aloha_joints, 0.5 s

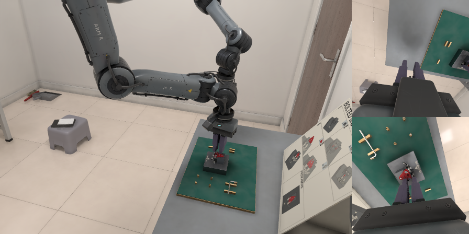R joints 2 -9 -35 75 37 -80 -73, 373 -9 71, 0 0 -100, -95 31 0, 12. L joints 46 41 -85 96 -66 -34 136, 362 202 122, 0 0 -100, 0 -100 0, 20. Torso joints 653. Base. Camera 380 -804 629, -18 85 -49, 97 22 3
[0.804, 0.718, -1.482, 1.680, -1.156, -0.598, 2.376, 0.21, 0.034, -0.160, -0.612, 1.304, 0.649, -1.388, -1.277, 0.13, 0.653, 0.000, 0.000, 0.000]

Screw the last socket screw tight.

[0.804, 0.719, -1.481, 1.680, -1.156, -0.598, 2.375, 0.21, 0.025, -0.075, -0.638, 1.370, 0.314, -1.428, -1.588, 0.13, 0.653, 0.000, 0.000, 0.000]
